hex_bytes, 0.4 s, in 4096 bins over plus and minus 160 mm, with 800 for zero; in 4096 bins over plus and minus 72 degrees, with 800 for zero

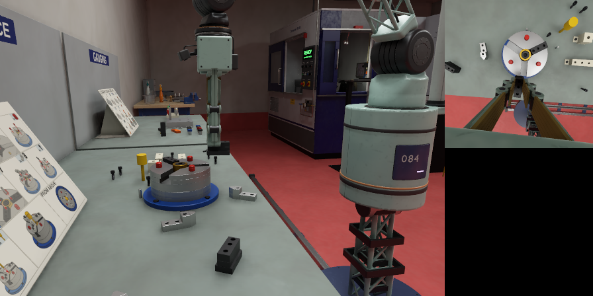R -25 142 773, -2 100 -2, -9 1 100, 22. Camera 307, 0 22 98, 100 1 0

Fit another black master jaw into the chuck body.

7678929EA7FE8037B9EE9
